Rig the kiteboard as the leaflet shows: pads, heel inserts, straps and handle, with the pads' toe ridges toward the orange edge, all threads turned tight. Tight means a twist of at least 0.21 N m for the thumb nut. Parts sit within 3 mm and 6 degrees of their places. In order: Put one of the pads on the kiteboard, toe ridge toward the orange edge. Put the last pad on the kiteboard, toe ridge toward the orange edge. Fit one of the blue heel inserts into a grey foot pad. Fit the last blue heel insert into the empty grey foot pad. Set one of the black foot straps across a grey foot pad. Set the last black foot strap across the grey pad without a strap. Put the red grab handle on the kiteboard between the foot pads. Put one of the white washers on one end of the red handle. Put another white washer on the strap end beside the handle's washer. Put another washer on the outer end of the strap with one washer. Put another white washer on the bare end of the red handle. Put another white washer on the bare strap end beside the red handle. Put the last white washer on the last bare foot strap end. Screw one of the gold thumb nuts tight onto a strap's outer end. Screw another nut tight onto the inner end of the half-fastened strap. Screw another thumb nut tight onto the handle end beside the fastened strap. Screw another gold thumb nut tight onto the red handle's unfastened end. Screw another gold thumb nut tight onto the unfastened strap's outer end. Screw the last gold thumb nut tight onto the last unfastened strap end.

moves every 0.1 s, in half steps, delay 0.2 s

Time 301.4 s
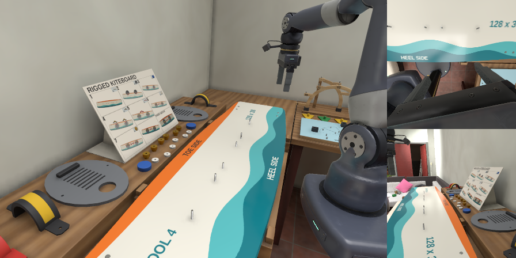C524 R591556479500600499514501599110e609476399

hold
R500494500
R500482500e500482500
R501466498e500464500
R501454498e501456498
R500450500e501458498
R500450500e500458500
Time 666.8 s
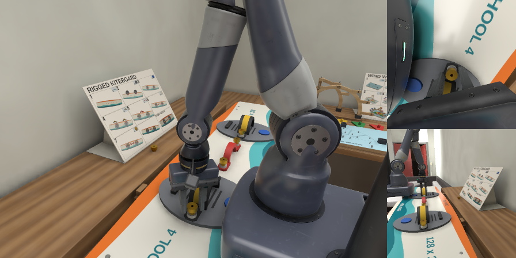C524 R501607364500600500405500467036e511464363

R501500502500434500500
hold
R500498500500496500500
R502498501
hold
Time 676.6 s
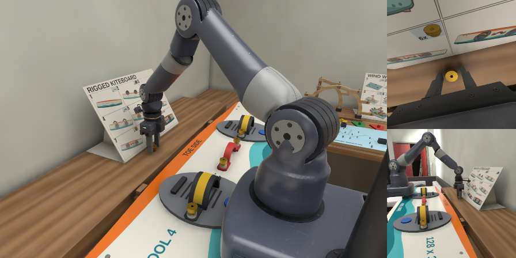C524 R464616456500600500538500592044e502496413

R502498499500500500460
R502498499500500500460
hold
hold
hold
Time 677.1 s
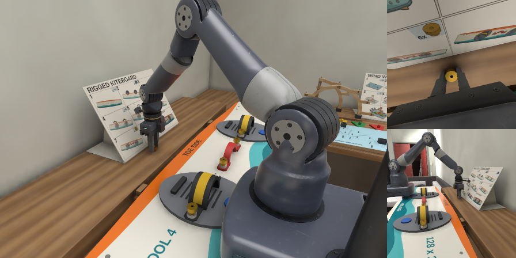C524 R464616456500600500538500592025e502496413

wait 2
R508482492500494500500
R517466482500486500500
R536462464500468500500
R553468448500450500500
R561472439500440500500
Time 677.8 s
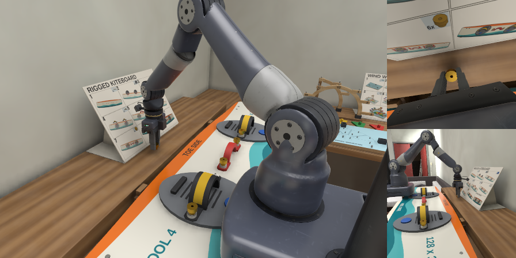C524 R466612454500600500531500595025e504492412

R562478437498436499500
R561482439498434499500
R559484441500434500500
R556486442500436500500
R556488442501434498500
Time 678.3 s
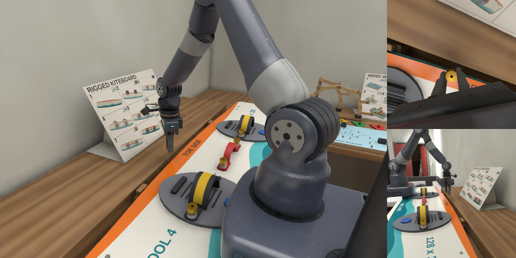C524 R484606436500600499468501595025e514476402

R556490444501434498500
R556490444500436500500
R558490443498434499500
R559490439498434499500
R559492439500436500500
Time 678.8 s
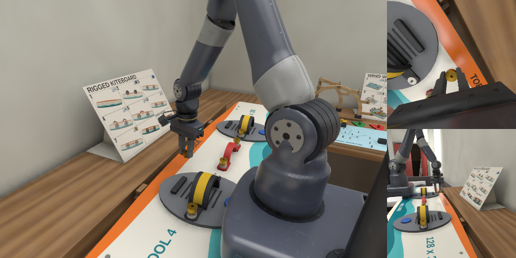C524 R500603421500600499418501558025e522468394

R562494437500436500500
R558496443500442500500
R550496449500452500500
R539500461500468500500
R527502474501484498500
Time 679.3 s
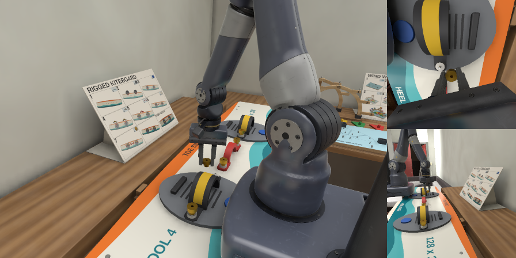C524 R514601407500600500401500510025e529463387

R516504486499494498500
R506504493
hold
hold
hold
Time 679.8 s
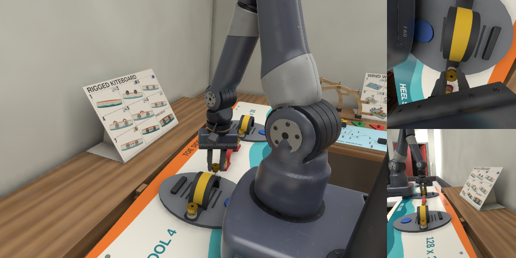C524 R519602401501600499400501499025e531461386

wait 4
R502504509
R505510514
R505514512
R502516507
R501516504502498501500
R501514502
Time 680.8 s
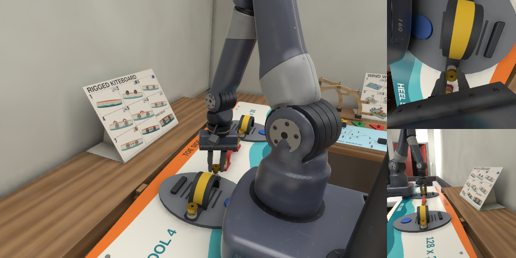C524 R520605403501600499400501499025e530463389

R500508500
R500502500
hold
hold
R499500502500550500500
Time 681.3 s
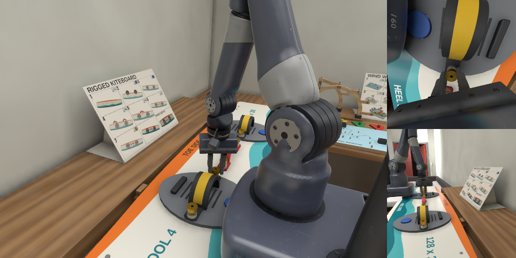C524 R520607404501600499400501498025e528465392

R499500502500600500500
R499500502500618500500
R499500502500620500500
R499500502500620500500
R501500502500618500500
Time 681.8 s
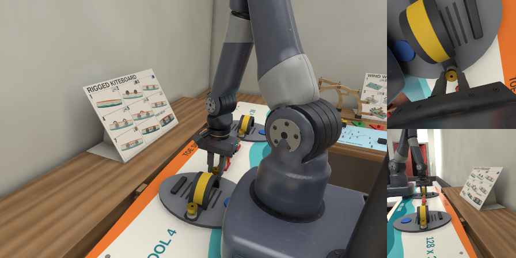C524 R520607404501600499422501562025e528465392

R501500502500620500500
R502500501500620500500
R502500501500622500500
R502500501500620500500
R502500501500618500500
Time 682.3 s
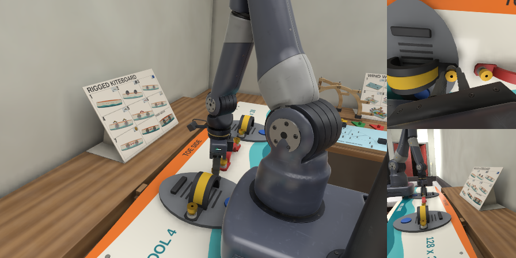C524 R520607404500600499522501597025e528465393

R502500501500620500500
R502500501500618500500
R502500501500618500500
R502500499500620500500
R502502499500616500500
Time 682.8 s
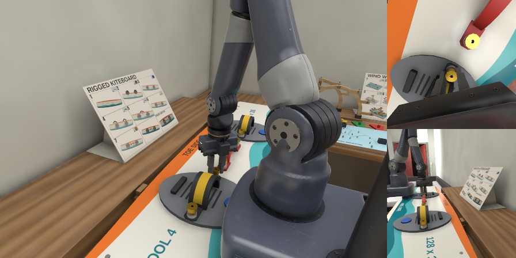C524 R520607404500600499597500523025e528465393

R501502498500618500500
R501502498500618500500
R501502498500618500500
R501502498500618500500
R500502500500618500500
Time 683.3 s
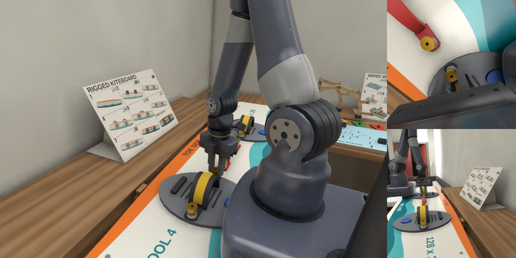C524 R520607404500600500554500416025e528465393

R500502500500620500500
R500502500500618500500
R500502500500600500511
R500500500500522500500
R500500500500432500500
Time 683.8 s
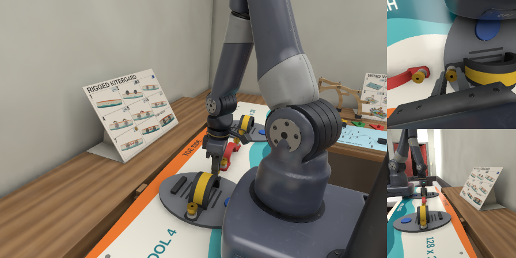C524 R520607404501600500460500408025e528465393

R500496500500392500500
R500496500500384500500
R500496500500384500500
R502498501498382499500
R502498501498384499500
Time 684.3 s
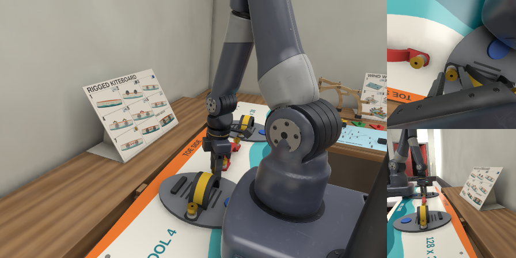C524 R520607404500600500527500404036e528465392

R500498500500384500500
R501498498500382500500
R501498498500382500500
R502498501500384500500
R502500501500384500500
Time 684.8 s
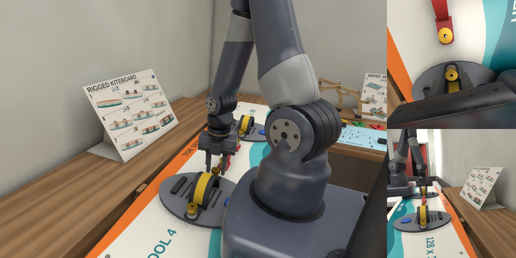C524 R520606404500600500598500481036e529464392

R500500500498382499500
R500500500500382500500
R500500500500384500500
R500500500500382500500
R500500500500384500500
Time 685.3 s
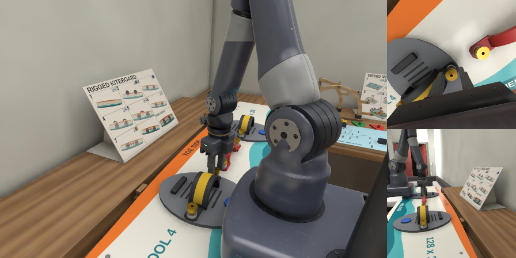C524 R520606404500600500562500578036e529464392

R502500501500386500500
R502498501500382500500
R500498500500382500500
R500500500500384500500
R500500500500382500500
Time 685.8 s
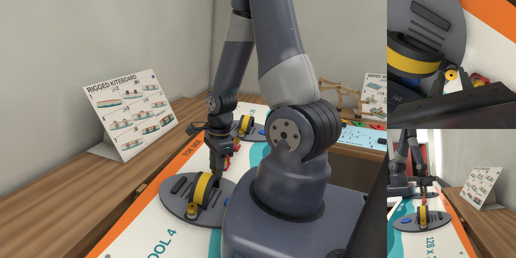C524 R520606404500600499459501591036e529464392

R500500500500384500500
R500500500502384501494
R502500501500384500500
R502498499500390500500
R500500500500432500500
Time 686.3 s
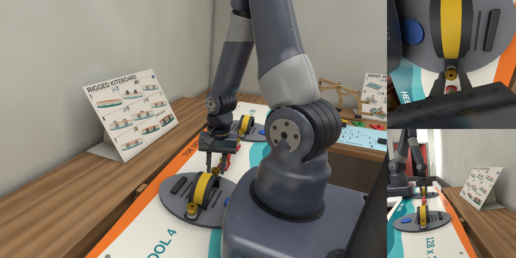C524 R520606404500600500400500505030e528464392

R500500500500476500500
hold
hold
R502500499500548500485
R502500499500598500500
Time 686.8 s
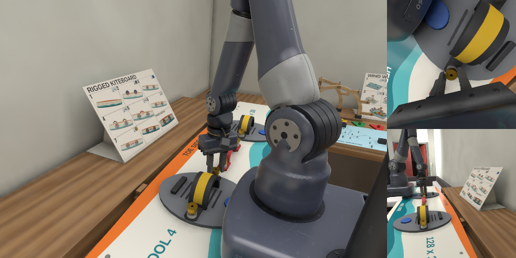C524 R520606404501600500407500464030e529464392

R500500500500616500500
R500500500500618500500
R500500500500616500500
R500500500500614500500
R500500500500618500500
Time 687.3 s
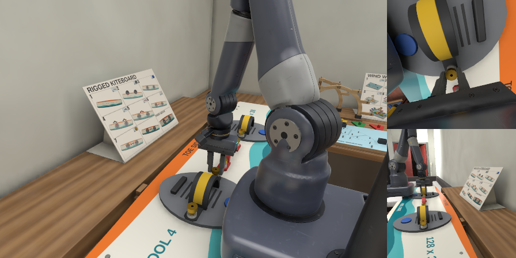C524 R520606404501600499414501551026e529464392

R500500500500618500500
R500500500500618500500
R500500500500616500500
R500500500500620500500
R500500500500616500500
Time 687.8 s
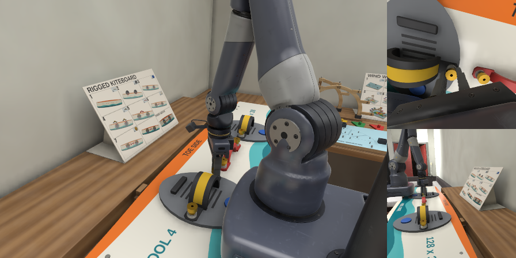C524 R520606404500600499507501600025e529465392

R500500500500616500500
R500500500500616500500
R502500501500618500500
R502500501500618500500
R502500501500618500500
